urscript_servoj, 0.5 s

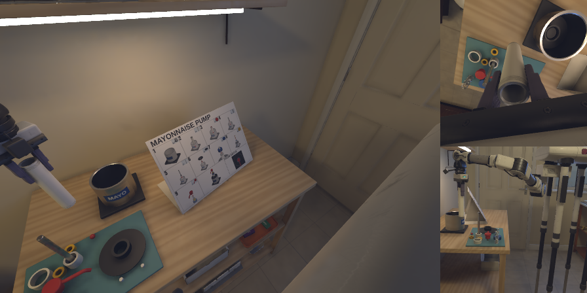R joints -62 113 86 85 67 96 -57, 762 156 284, 0 -1 -100, 54 -84 0, 35. Torso joints 685. Base. Camera 239 -49 635, 62 -44 -65, -58 -82 0
servoj([-1.0879, 1.9756, 1.5042, 1.4816, 1.1626, 1.6671, -0.9928])
rq_move(173)
set_torso([0.685])
set_base([0.000, 0.000, 0.0000])

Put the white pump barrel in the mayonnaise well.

servoj([-0.8428, 1.9756, 1.5364, 1.3409, 1.1712, 1.6875, -1.8254])
rq_move(200)
set_base([0.000, 0.000, 0.0002])
